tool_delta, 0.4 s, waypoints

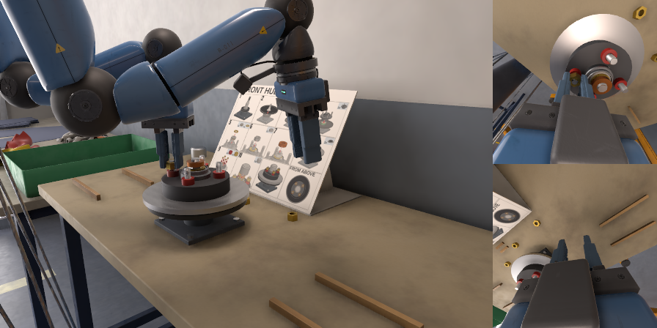R 98 155 632, 15 99 4, 27 0 -96, 34. L -159 202 768, 0 100 1, 99 0 -15, 20. Base. Camera 341, -1 26 96, 100 2 0

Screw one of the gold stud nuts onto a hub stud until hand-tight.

R500500500 L501500500500499599480
